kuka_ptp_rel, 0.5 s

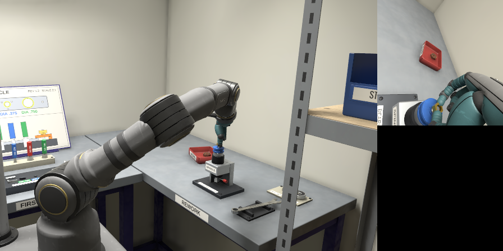R joints 50 51 84 82 -42 55 -16, 566 77 143, -1 -1 -100, 73 68 -1, 2, tips 13 28 90, 17 47 90, 5 36 60. Torso joints 527. Base. Camera -156 -685 466, 60 77 -24, 80 -60 4

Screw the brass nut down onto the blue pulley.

PTP_REL {A1 -26.76, A2 -18.77, A3 -28.75, A4 1.19, A5 -13.96, A6 10.98, A7 74.06}
GRIP(0.0)
SET_thumb({thumb_x 1.0, thumb_y -5.4, thumb_z 3.7})
SET_index({index_x -0.8, index_y 4.4, index_z 3.9})
SET_middle({middle_x 0.0, middle_y 0.1, middle_z -3.5})
